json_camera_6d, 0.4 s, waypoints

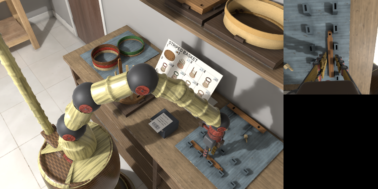R 339 293 1256, 4 64 76, -78 49 -38, 32. Base. Camera 1223, -3 -64 -77
{"arm": {"position": [0.339, 0.293, 1.256], "rotation": [0.622, 0.584, -0.521, -0.782, 0.494, -0.380], "gripper": 0.032}, "base": [0.000, 0.000, 0.000]}

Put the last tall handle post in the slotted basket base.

{"arm": {"position": [0.338, 0.311, 1.282], "rotation": [0.622, 0.585, -0.520, -0.782, 0.493, -0.381], "gripper": 0.032}, "base": [0.000, 0.000, 0.000]}
